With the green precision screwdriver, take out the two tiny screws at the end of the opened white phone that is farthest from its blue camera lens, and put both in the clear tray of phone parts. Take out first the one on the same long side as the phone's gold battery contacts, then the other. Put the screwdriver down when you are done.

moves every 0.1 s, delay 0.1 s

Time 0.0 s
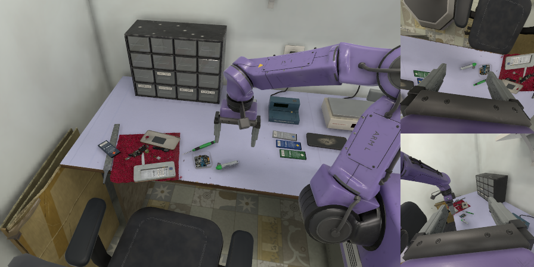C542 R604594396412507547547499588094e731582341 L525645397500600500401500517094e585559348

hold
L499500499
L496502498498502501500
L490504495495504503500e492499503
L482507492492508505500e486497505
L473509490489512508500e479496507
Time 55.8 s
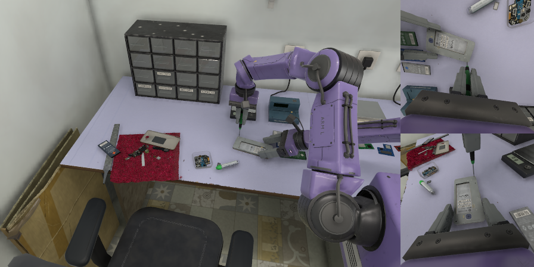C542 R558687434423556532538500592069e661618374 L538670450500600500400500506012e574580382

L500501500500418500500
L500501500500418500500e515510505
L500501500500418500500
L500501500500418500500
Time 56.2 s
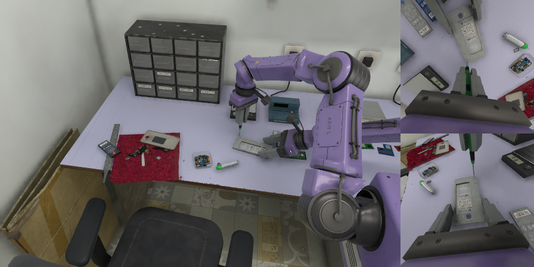C542 R558687434423556532538500592069e661618374 L538670450500600500425500434012e577582383

L500502500500418500500e512510504
L500502500500418500500
L500502500500418500500
L500502500500418500500e510510503
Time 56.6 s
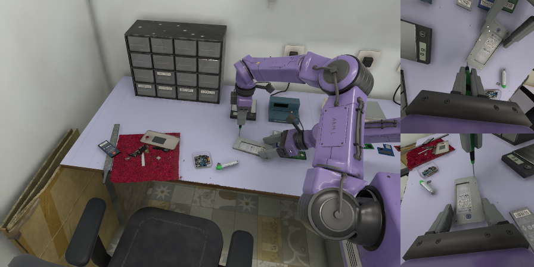C542 R558687434423556532538500592069e661618374 L538669450500600500515500401012e582585384

L500502500500418500500
L500501500500423500500
L500497500499443500500
L500494500
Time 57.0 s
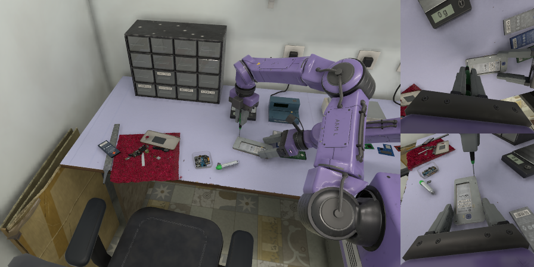C542 R558687434423556532538500592069e661618374 L538669450500600500585500447012e584588385

L499493500500487500500
hold
hold
hold
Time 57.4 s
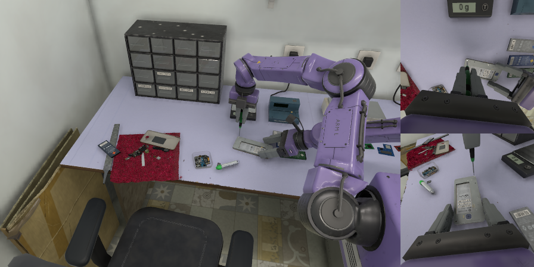C542 R558687434423556532538500593069e661618374 L538668450500600500593500464012e584587385

hold
L501500500500525500500e501501501
L501500500500549500500
L501501500500571500500
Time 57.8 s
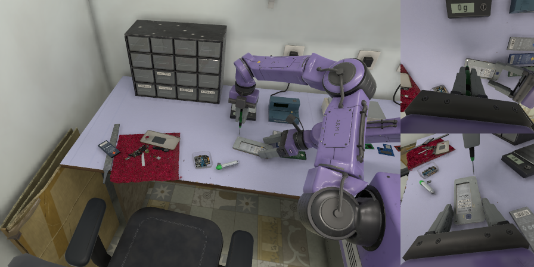C542 R558687434423556532538500593069e661618374 L538668450500600500585500448012e584587385

L500500500500579500500e494494498
L500500500500581500500
L500500500500582500500
L500500500500582500500e491492497
